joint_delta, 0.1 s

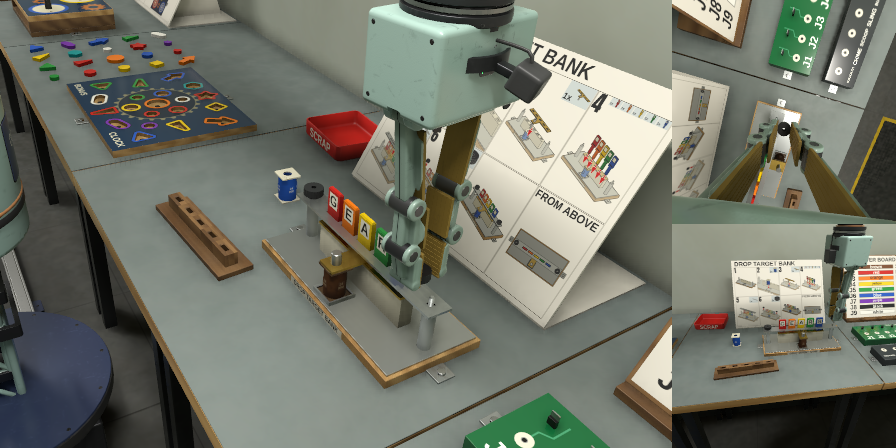R joints 64 47 79 0 53 -163, 436 -822 138, 0 -1 -100, -99 -16 0, 24. Torso joints 143. Base. Camera 81 -1218 506, 45 71 -54, 86 -51 6

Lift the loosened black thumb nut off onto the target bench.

R520482541503483652476 B500500500
